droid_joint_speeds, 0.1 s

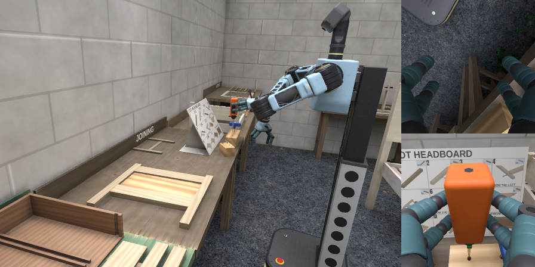R joints 82 50 -117 120 -16 -65 -159, 562 -146 1042, 95 12 -28, 12 -99 0, 34, tips 19 -24 130, 19 26 131, -19 26 131, -19 -24 131. L joints 59 14 -94 98 57 -82 -57, 351 -31 873, 2 -3 -100, 81 59 0, 81, tips 19 48 131, 19 -49 131, -19 -48 131, -19 48 132. Torso joints 796. Base. Camera 87 1416 1376, 39 -87 -31, -91 -42 4

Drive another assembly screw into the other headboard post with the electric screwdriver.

[0.00, 0.00, 0.00, 0.01, 0.00, -0.01, 0.00, 0.83, 0.000, 0.000, 0.000, 0.000, 0.000, 0.000, 0.000, 0.000, 0.000, 0.000, 0.000, 0.000, 0.00, 0.00, 0.00, 0.01, 0.00, 0.00, 0.01, 0.28, 0.000, 0.000, 0.000, 0.000, 0.000, 0.000, 0.000, 0.000, 0.000, 0.000, 0.000, 0.000, 0.000, 0.000, 0.000, 0.00]
